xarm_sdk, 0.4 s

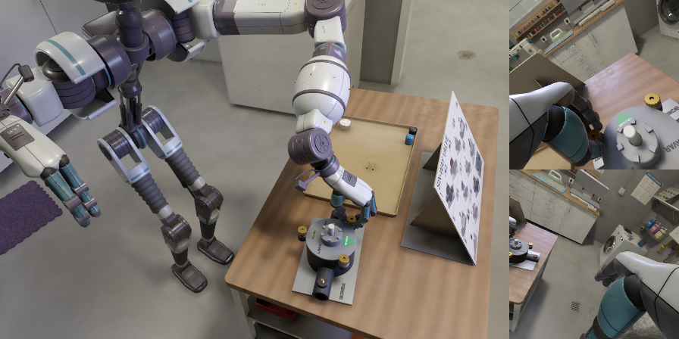R 496 -455 1293, 0 0 -100, 100 0 0, 119, tips 21 -14 152, 30 130 154, 6 130 155. L 811 55 920, -1 1 -100, -94 -34 0, 16, tips 22 -39 153, 34 -76 155, 9 -75 154. Base. Camera 1124 -569 1795, -52 49 -69, 76 64 -12
right.set_servo_cartesian([495.6, -455.1, 1293.0, 179.9, -0.1, 90.0])
right.set_gripper_position(850)
right.move_thumb(21.3, -13.6, 151.9)
right.move_index(29.9, 129.6, 153.6)
right.move_middle(5.8, 130.3, 154.5)
left.set_servo_cartesian([811.0, 54.9, 919.6, 179.9, 0.8, -69.9])
left.set_gripper_position(116)
left.move_thumb(21.9, -38.9, 153.2)
left.move_index(34.3, -75.7, 154.8)
left.move_middle(8.9, -75.5, 154.0)
base.move(0.0, 0.0, 0.0)

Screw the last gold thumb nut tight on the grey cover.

right.set_servo_cartesian([495.8, -454.8, 1293.1, 180.0, 0.0, 90.0])
left.set_servo_cartesian([811.1, 55.2, 920.9, 179.8, -0.2, -111.1])
left.set_gripper_position(13)
left.move_thumb(22.5, -51.9, 149.7)
left.move_index(32.3, -67.8, 152.8)
left.move_middle(8.8, -71.4, 152.7)
